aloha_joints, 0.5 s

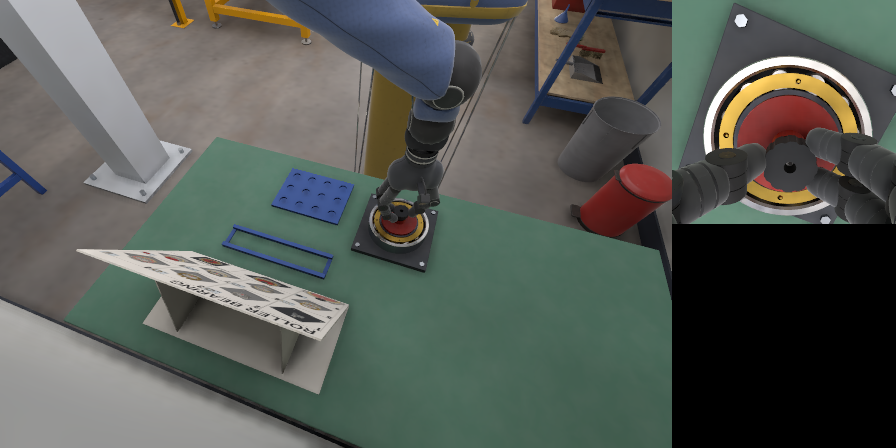R joints 93 23 -123 117 -60 -11 -97, 582 -63 95, -2 0 -100, 11 -99 0, 26, tips 0 -23 176, 15 25 178, -15 27 178. Torso joints 907. Base. Camera 1048 -172 707, -56 -6 -83, -11 99 0
[1.621, 0.409, -2.140, 2.037, -1.055, -0.184, -1.690, 0.17, 0.000, -0.023, 0.176, 0.015, 0.025, 0.178, -0.015, 0.027, 0.178, 0.907, 0.000, 0.000, 0.000]

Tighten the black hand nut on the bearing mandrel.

[1.555, 0.448, -2.044, 2.030, -1.138, -0.213, -0.730, 0.07, 0.000, -0.002, 0.167, 0.015, 0.007, 0.171, -0.015, 0.009, 0.172, 0.906, 0.000, 0.000, 0.000]
